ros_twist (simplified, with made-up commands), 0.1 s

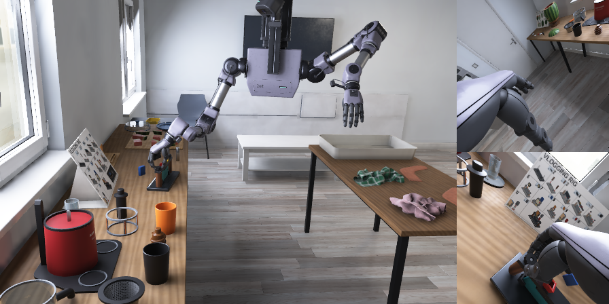R 483 -505 118, 0 2 -100, 39 -92 -1, 19, tips 14 30 124, 22 65 125, 5 64 125, -12 41 57, -27 39 52. L 517 347 406, 0 0 -100, -100 0 0, 96, tips 15 12 123, 26 -105 124, 5 -106 125, -16 -106 122, -40 -102 103. Base. Camera 2255 115 743, -95 -15 -28, -16 99 3

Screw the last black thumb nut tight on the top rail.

right_twist: {linear: {x: 0.005, y: 0.001, z: -0.003}, angular: {x: -0.01, y: -0.06, z: -2.09}}
right_gripper: {position: 0.004}
right_thumb: {thumb_x: 0.000, thumb_y: 0.000, thumb_z: 0.000}
right_index: {index_x: 0.000, index_y: 0.000, index_z: 0.000}
right_middle: {middle_x: 0.000, middle_y: 0.000, middle_z: 0.000}
right_ring: {ring_x: 0.000, ring_y: 0.000, ring_z: 0.000}
right_little: {little_x: 0.000, little_y: 0.000, little_z: 0.000}
left_twist: {linear: {x: 0.000, y: 0.000, z: 0.000}, angular: {x: 0.00, y: 0.00, z: 0.00}}
left_gripper: {position: 0.096}
left_thumb: {thumb_x: 0.000, thumb_y: 0.000, thumb_z: 0.000}
left_index: {index_x: 0.000, index_y: 0.000, index_z: 0.000}
left_middle: {middle_x: 0.000, middle_y: 0.000, middle_z: 0.000}
left_ring: {ring_x: 0.000, ring_y: 0.000, ring_z: 0.000}
left_little: {little_x: 0.000, little_y: 0.000, little_z: 0.000}
cmd_vel: {linear: {x: 0.000, y: 0.000}, angular: {z: 0.00}}
